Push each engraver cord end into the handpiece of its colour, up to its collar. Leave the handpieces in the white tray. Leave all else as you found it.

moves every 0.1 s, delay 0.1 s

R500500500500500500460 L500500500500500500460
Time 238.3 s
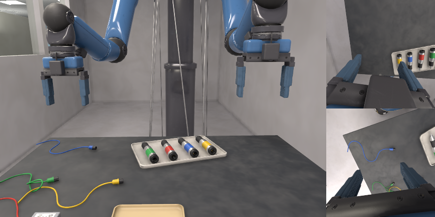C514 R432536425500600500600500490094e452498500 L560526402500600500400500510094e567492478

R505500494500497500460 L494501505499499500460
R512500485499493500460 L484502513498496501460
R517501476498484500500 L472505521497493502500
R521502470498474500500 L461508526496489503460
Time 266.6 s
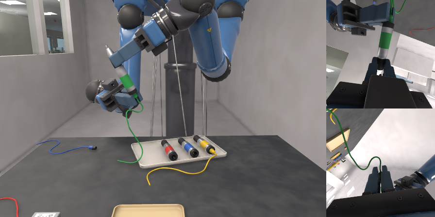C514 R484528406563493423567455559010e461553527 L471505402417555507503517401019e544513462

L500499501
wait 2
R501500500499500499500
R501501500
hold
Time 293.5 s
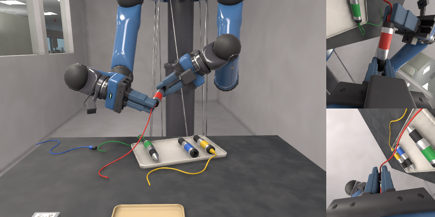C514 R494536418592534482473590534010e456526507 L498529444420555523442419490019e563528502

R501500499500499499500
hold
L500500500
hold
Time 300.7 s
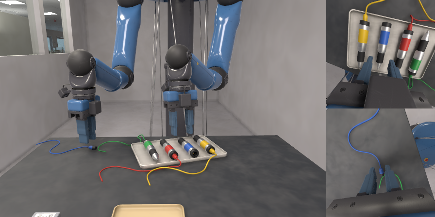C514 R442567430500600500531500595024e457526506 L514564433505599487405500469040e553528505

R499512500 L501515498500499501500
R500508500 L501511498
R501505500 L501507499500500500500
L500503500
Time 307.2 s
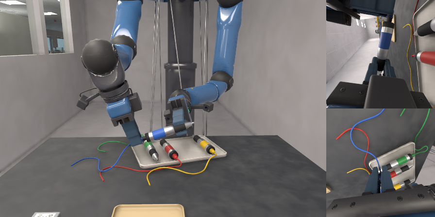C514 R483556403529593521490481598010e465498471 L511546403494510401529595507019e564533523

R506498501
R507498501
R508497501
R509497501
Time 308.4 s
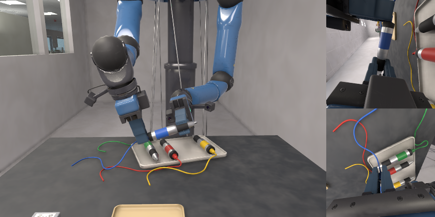C514 R487555403528594521490481598010e467498471 L512546403495510401529595508019e564533524

R500500500500500500500
L500500501
hold
hold
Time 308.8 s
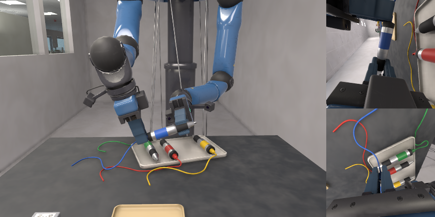C514 R487555403528594521490481598010e467498471 L512546403495510401529595508019e564533524

R499500501500500499500
hold
R498500500
hold
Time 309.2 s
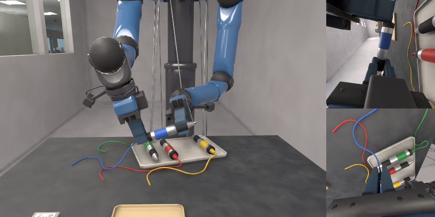C514 R487555403529593521490481598010e467498471 L512546403494510401529595508019e564533524

hold
hold
R499500500500500500514
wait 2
R500499500
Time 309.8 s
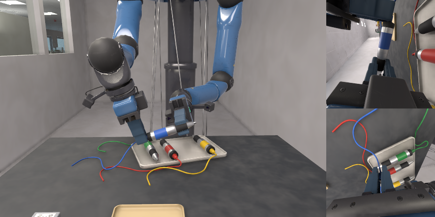C514 R486555403529593521490481598022e466498471 L512546403494510401529595508019e564533524

hold
hold
R500498500
R499495499
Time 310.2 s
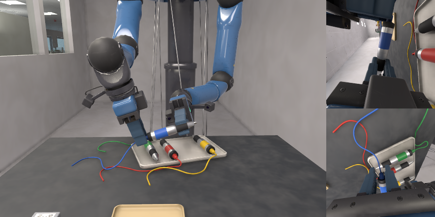C514 R486555403529593521490481598024e467497471 L512546403494510401529595508019e564533524

R497491498
R497485496
R496480494 L500500501501500499500
R493476493 L502501504505501497500
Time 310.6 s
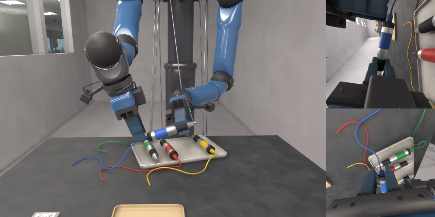C514 R485550402529593521490481598024e466495469 L512546403495510401529595508019e564533524

R491475493 L503502508510501494500
R492478494 L503501512515502491500
R494484497 L502500515520504488500
R497492499 L501499516524506486500
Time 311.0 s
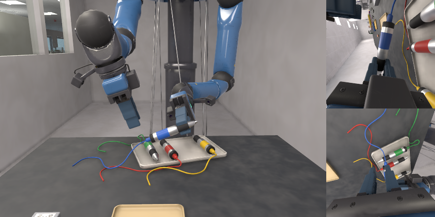C514 R482540399529593521490481598024e464491466 L513547407494528404540589524019e566534526

L500500516527508485500
L500501515528510485500
L501502513529512485500
L502505511529514486500
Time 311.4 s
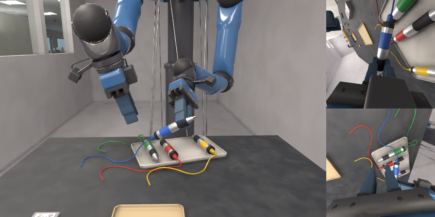C514 R481539399529593521490481598024e464491466 L513548414493565424562562547019e561532519

L503507509529515488500
L505510507529515490500
L506514506530515491500
L507518504530516492500
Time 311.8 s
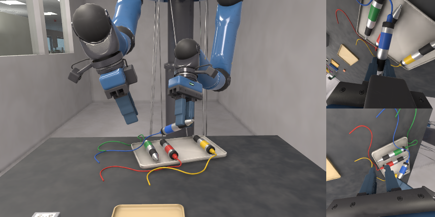C514 R481539399529593521490481598024e464491466 L515552417493592461582528550019e555527503

L507521503528517494500
L507524502526516497500
L507525501521513499500
L506522500513508500500
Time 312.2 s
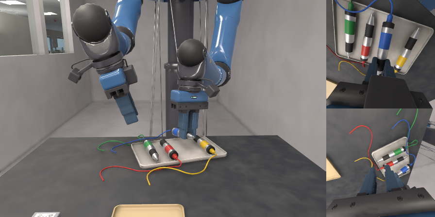C514 R481539399529593521490481598024e464491466 L517562419496600502594503534019e552519487

L505518500506503500500
L503512500502501500500
L501507500
hold
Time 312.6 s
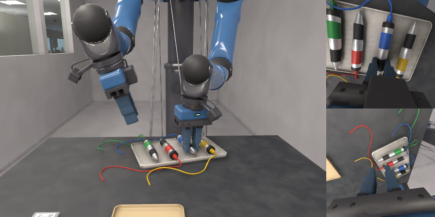C514 R481539399529593521490481598024e464491466 L519569418496599512596500529019e552518485

hold
L500500500500500500521
hold
hold
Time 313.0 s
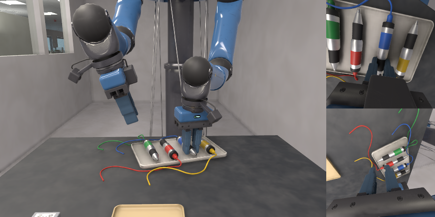C514 R481539399529593521490481598024e464491466 L519570418496599512596500529019e552518485

hold
hold
hold
hold
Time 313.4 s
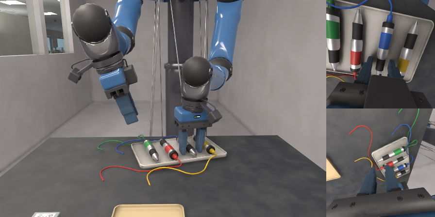C514 R481539399529593521490481598024e464491466 L519570418496599512596500529040e552518485

L500494500499500500500
L500486499498500500500
L500474497495499502500
L500462495492499505500
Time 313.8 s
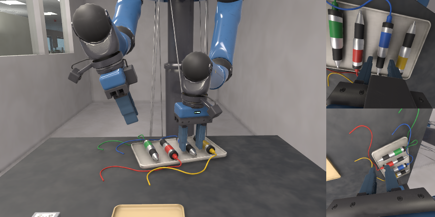C514 R481539399529593521490481598024e464491466 L519563418495600508596503530040e552518486

L500461496491499505500
L500467498492499504500
L500481499495500503500
L500493499
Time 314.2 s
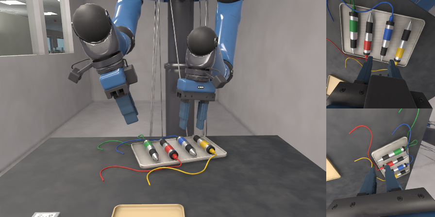C514 R481539399529593521490481598024e464491466 L519550416488599496595512530040e554520488

hold
hold
hold
hold
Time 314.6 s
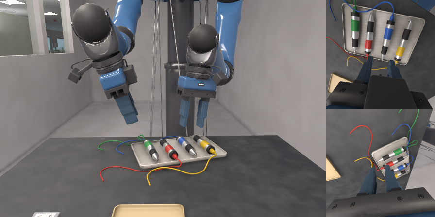C514 R481539399529593521490481598024e464491466 L519550416488599496595513529040e554520488

hold
hold
hold
hold
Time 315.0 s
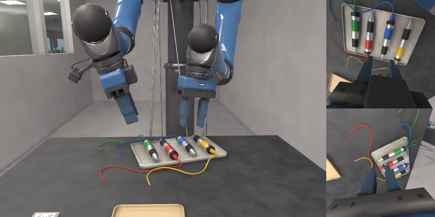C514 R481539399529593521490481598024e464491466 L519550416488599496595513529040e554520488

hold
hold
